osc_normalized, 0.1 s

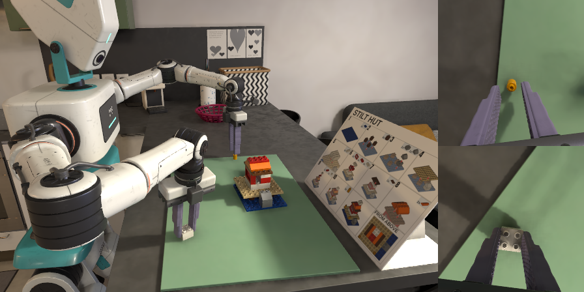R 339 -215 931, -10 18 -98, 89 46 0, 30. L 552 248 951, 1 1 -100, 24 -97 -1, 31. Base. Camera 353 -867 1415, 11 92 -37, 99 -13 -2

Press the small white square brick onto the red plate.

[0.038, 0.030, 0.065, 0.001, -0.001, -0.111, 0.98, 0.000, 0.000, 0.000, 0.000, 0.000, 0.000, 0.51, 0.000, 0.000, 0.000]
